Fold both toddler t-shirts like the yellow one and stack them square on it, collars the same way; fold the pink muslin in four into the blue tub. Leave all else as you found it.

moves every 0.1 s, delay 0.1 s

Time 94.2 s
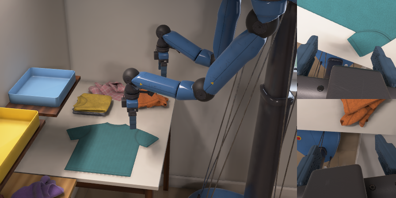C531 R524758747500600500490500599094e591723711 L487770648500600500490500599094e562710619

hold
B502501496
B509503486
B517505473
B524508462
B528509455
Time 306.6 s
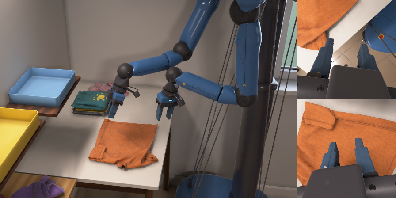C531 R460773665467593486469504595030e547712717 L523772659482598503589516542044e608723629

R509496485504483501500 L504495490498505499500
R509496485504483501500 L504495490498505499500
R510496485505483501500 L503496490499505499500
R511497484505483501500 L503496490499505499500
R511497484505483502500 L504495490498504500500
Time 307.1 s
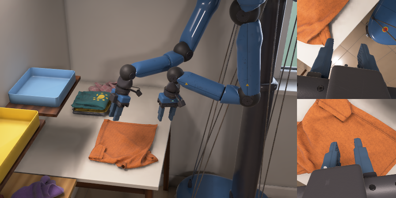C531 R466771656470594484437494578027e547711713 L525769653483599502594515532044e611723630

R512497485505483501500 L504495491498505500500
R513497485505483501500 L504496491499505499500
R514497484504483501500 L504496491499505499500
R513497484504483501500 L504496492498505499500
R514497484505483501497 L503496492498505499500
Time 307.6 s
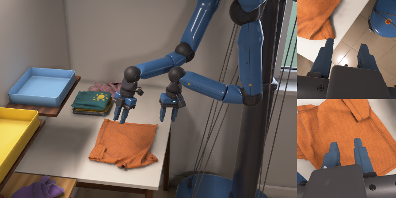C531 R473769648473595483417486555027e549711711 L527767648484599501596515523044e613722630

R514498485505483501500 L503496492499504499500
R514498484505483501500 L504496492499504499500
R515497484505483501500 L504496492498505500500
R515497484504483501500 L503496493498505500500
R512498487503486501500 L503497494499504499500
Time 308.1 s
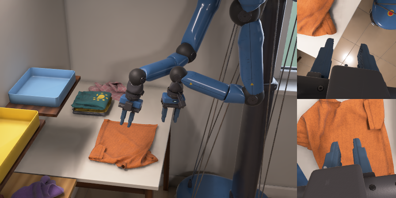C531 R481768639476596484405480523024e550710706 L529765644485599499598515514044e615722631

R509499491503490501500 L503498495499503499500
R505499496502495500500
hold
R500500500
hold
B500501499
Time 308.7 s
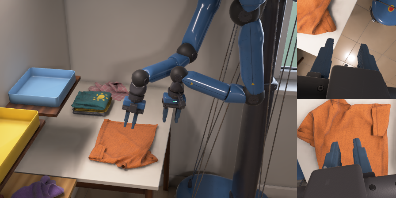C531 R484768636478596485403479510024e551709704 L530764642486599499599514510044e615722631

B503508491
B508522476
B513536461
B517545451
B519548446
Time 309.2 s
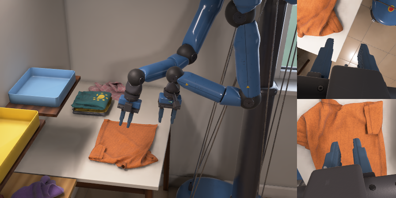C531 R475767636476596487405479521024e549709696 L522764638486599500599514499044e605722616

B519546448
B515539456
B510526470
B504511486
hold
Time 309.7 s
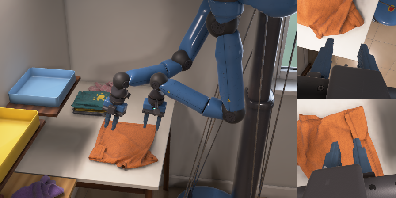C531 R462768635475596491408479534024e545709686 L508765630487599502598513486044e590722600

hold
hold
hold
hold
hold
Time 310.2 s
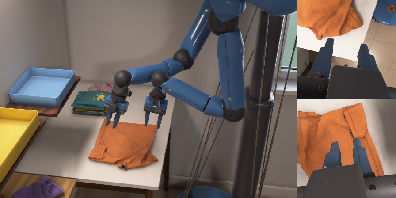C531 R463768636475596491408479534024e545709686 L509764631486599502598514486044e589722599

hold
hold
hold
hold
R500504499e500504500 L500504499e500504500
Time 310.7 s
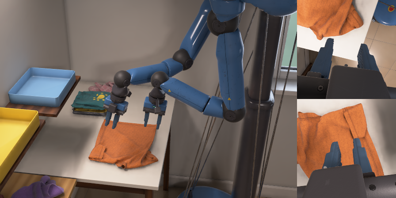C531 R463768637475596490408479534024e545709686 L509764632486599502598514486044e589722599

R499511499e500511500 L499511499e500511500
R499519500e500517500 L499518499e500518500
R500523500e500520500 L500523500e501520500
R500524500e500520500 L501525501e501520499
R500521500e500520500 L501522501e500520500
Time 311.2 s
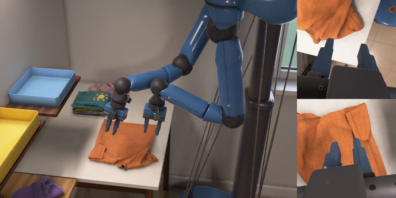C531 R463779636475596490408479534024e545718686 L509775631486599502598514486044e590731599

R501519500e500520500 L500519500e500520500
R501520500e500520500 L500519500e500520500
R500520500e500520500 L500519500e500520500
R500517500e500520500 L500517500e500520500
R500510500e500518500 L500511500e499518501
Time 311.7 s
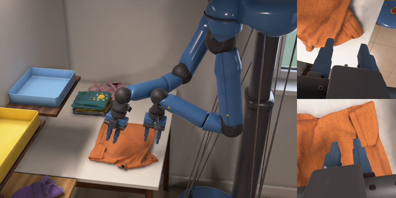C531 R463789636475596490408479534024e545729686 L509785631486599502598514486044e590742599

hold
hold
hold
hold
hold
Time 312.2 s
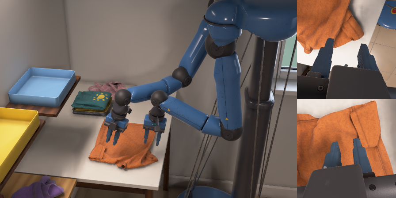C531 R463790636475596490408479534024e545731686 L509786631486599502598514486044e589744599

R500500502 L500500501 B500501500
R501500505 L501500504 B501503501
R502500508500501500500 L501500507500501500500 B501505503
R502500511 L501500510 B501507505
R502500515500501500500 L502500513500501500500 B502510506
R502500518500502500500 L503500516500502500500 B502512507
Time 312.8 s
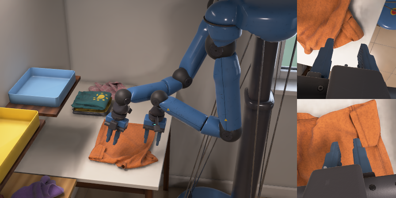C531 R464790637475596490408479534024e546733686 L509786632486599502598514486044e588745597

R503501520 L503500517 B502514508
R503500521500502500500 L503500518501502500500 B502514509
R504500521 L503500518 B503514509
R503500519501501500500 L503500517500502500500 B502513508
R502500518501502500500 L503499516 B502511507
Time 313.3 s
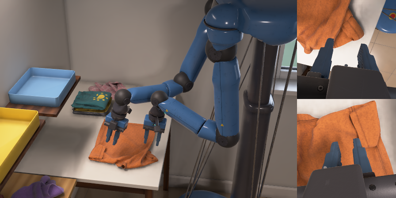C531 R463790636475596490408479534024e547737683 L509787631486599502598514486044e584745589

R503500515 L502499513 B502509506
R503500512 L502500510500501500500 B502507504
R501500507 L501500506 B501505503
hold
hold
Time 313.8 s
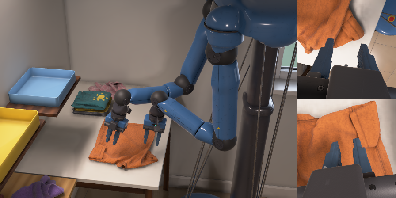C531 R463790636475596491408479533024e547739681 L509786631486599502598514486044e580746584

hold
R500500501 L500501501
R500506500e500506500 L500506500e500506500
R500514500e500515500 L500514499e500515500
R500520500e500520500 L500519499e500520500
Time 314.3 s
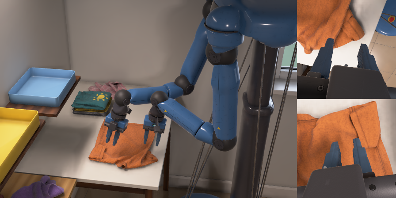C531 R463791636475596491408479533024e547740681 L509788631486599502598514486044e581747584

R500520500e500520500 L500519500e500520500
R500515500e500517500 L500515501e500517500
R500507500e500509500 L500508501e500510500
hold
hold
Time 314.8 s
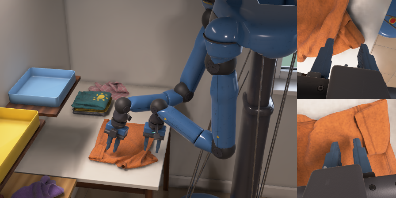C531 R463800636475596491408479533024e547749681 L509796631486599502598514486044e580756584

hold
hold
R498501499499504500500 L501500499500502500500
R496501499499509500503 L501501499499505499500
R494500498498513500500 L501501499499507499500
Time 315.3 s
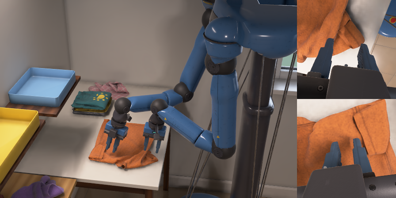C531 R462800636474596491410479538024e547749681 L509796631486599502598514483044e581756584

R493500498497515500505 L501501499499508499497
R492500498497517501500 L501502498499508499500
R492500497498517501500 L500502498499509499500
R492500497498517500500 L501502498499509499500
R492501498497517500504 L501501499499509499500
